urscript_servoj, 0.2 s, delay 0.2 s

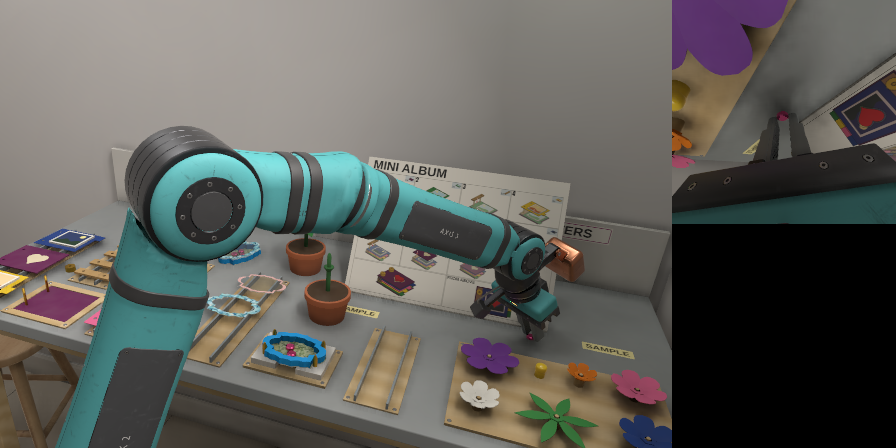R joints 53 15 98 0 37 0, 560 -669 25, 29 -39 -87, 80 60 0, 15. Camera -315 -360 595, 91 8 -40, 11 -99 5
servoj([0.9305, 0.2681, 1.7119, 0.0044, 0.6487, -0.0011])
rq_move(220)

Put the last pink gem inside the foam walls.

servoj([0.8994, 0.1255, 1.8177, -0.0216, 0.6780, 0.0462])
rq_move(226)
